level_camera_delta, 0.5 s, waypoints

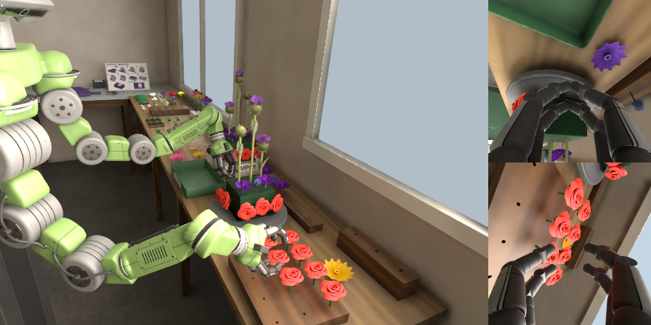R 103 523 644, 64 57 52, 24 -79 56, 43, tips 19 -29 147, 18 30 146, -18 30 146, -18 -30 146. L -36 570 1173, 34 88 -32, 71 -1 71, 0, tips 19 8 146, 18 -5 146, -18 -7 146, -18 6 146. Base. Camera 1530, 2 40 92, 100 -4 0

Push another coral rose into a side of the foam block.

R511545451536514502501t500500500i500499500m500500500r500500500 L500500500t500497500i500503498m500504498r500497499 B500500500
